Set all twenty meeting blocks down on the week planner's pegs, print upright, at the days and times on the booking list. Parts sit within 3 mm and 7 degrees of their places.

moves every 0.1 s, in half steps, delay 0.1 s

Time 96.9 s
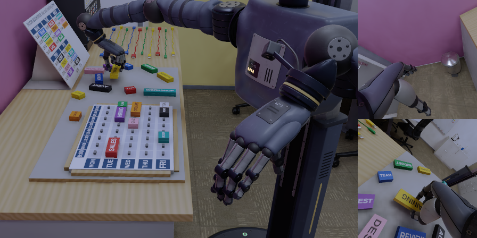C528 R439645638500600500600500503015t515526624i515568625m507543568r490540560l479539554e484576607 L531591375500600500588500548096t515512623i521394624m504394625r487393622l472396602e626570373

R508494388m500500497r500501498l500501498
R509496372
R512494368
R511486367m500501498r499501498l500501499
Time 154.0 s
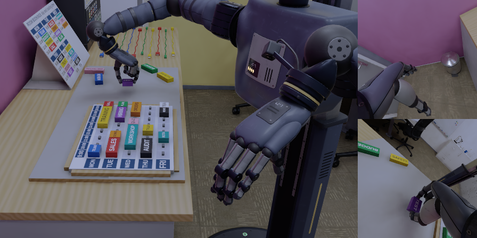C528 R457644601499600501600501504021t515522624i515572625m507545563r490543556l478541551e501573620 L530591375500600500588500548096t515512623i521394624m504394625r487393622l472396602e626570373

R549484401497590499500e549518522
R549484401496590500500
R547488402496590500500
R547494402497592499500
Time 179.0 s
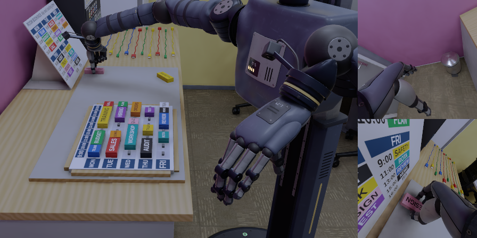C528 R414652654500600500497500600018t515523624i515570626m506544574r490540566l479539560e491579613 L530591375500600500588500548096t515512623i521394624m504394625r487393622l472396602e627570373

Rt501515496i502486496l501500497
R500486500t501514497m500500497r500500497
R500462500t501514497i502486497m500500497r500500497l501501497
R506456490500504500500m500500497
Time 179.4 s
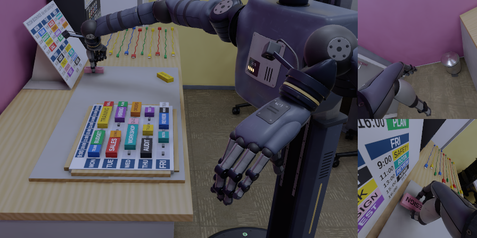C528 R414650654500600500497500600015t515526624i516567625m507544570r490540563l480539557e491578613 L530591375500600500588500548096t515512623i521394624m504394625r487393622l472396602e627570373

R518470473500510500500m500500497r500500497l500500498
R533486445498520501500m500500497r500500497l500500498
R550494417498534501500
R560498398500540500500m500500497r499501497l500501498
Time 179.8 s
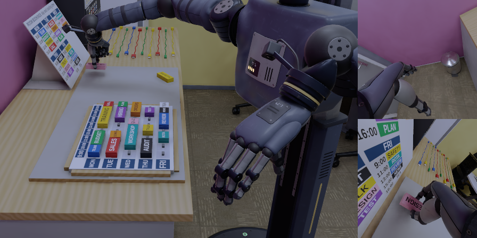C528 R419644645499600500509500600015t515526624i515568626m507544566r491540559l479540553e495574616 L530591376500600500588500548096t515512623i521394624m504394625r487393622l472396602e627570373

R564498391499542498500
R564500391499542498500
R564502391499542498500m500501498r500501499l500501499
R564502391498542496500
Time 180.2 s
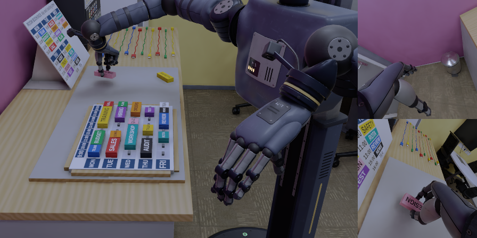C528 R433644621499600501539500592015t515526624i515568626m507544564r490541557l479540552e497572618 L531591375500600500588500548096t515512623i521394624m504394625r487393622l472396602e627570373

R563500390498542496500
R563494390497544499500r500502499
R564484391497544499500
R564480391498542496500
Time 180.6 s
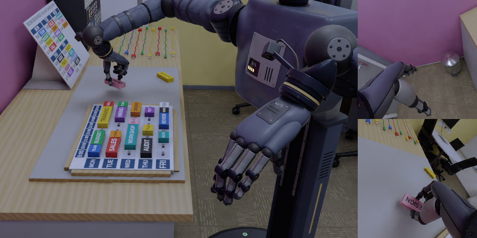C528 R446643597498600501566501575015t515526624i515568626m507545562r490543556l478541551e495574617 L530591375500600500588500548096t515512623i521394624m504394625r487393622l472396602e627570373

R564486391498542496500
R563496390497542499500
R563500390497542499500e477514480
R563500390498544496500e476516479
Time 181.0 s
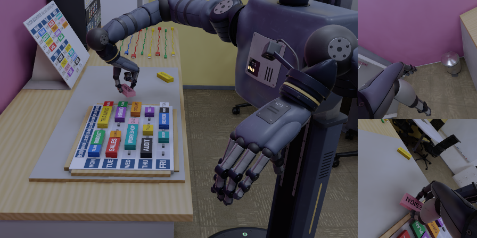C528 R460640573499600501586501551015t515526624i515568626m507545562r490543556l478541551e492577614 L530591375500600500588500548096t515512623i521394624m504394625r487393622l472396602e627570373

R565500389498544496500e474518475
R565502389497542499500
R563506390497542499500
R557508404499538498500
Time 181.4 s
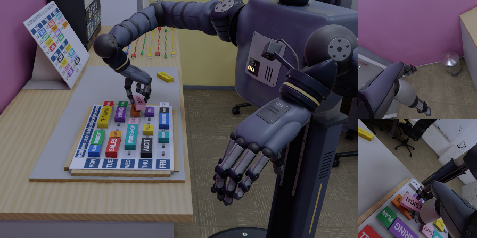C528 R473640549499600501598501521015t515526624i515568626m507545562r490543556l478541551e486581608 L530591375500600500588500548096t515512623i521394624m504394625r487393622l472396602e627569373

R543510426499530498500
R527508452496520497500
R512504480
hold
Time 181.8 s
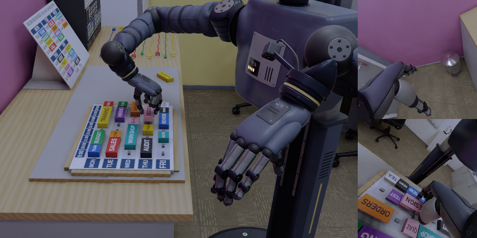C528 R481642535500600501600500502015t515526624i515568626m507545562r490543556l478541551e482585603 L530591375500600500588500548096t515512623i521394624m504394625r487393622l472396602e627569373

hold
hold
R499508498500502500500
R499516498
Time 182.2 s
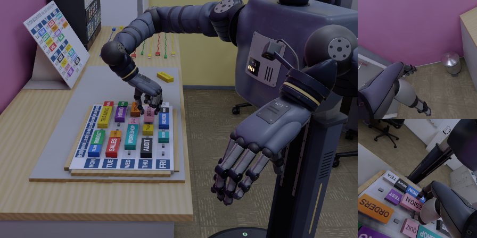C528 R481642535500600500600500502015t515526624i515568626m507545562r490543556l478541551e482585603 L530591375500600500588500548096t515512623i521394624m504394625r487393622l472396602e627569373

R500522500
R500524500
R500520500
R500516500
